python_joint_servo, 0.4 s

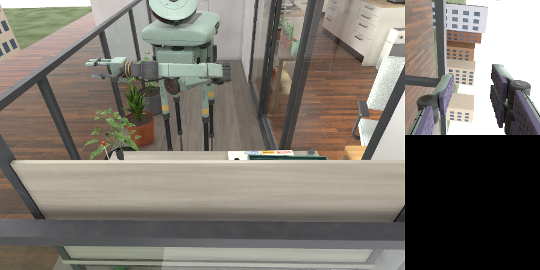R joints -65 112 67 108 -10 41 -28, 638 -214 413, 1 -100 -4, 9 -4 100, 42. Torso joints 617. Base. Camera 1531 439 807, -78 -18 -59, -20 98 -3
arm.servo_j([-1.134, 1.962, 1.172, 1.890, -0.179, 0.711, -0.486])
arm.gripper.move(0.042)
torso.move(0.617)
base.move(0.000, 0.000, 0.000)

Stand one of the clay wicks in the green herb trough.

arm.servo_j([-1.127, 1.954, 1.199, 1.863, 0.140, 0.879, -0.517])
arm.gripper.move(0.030)
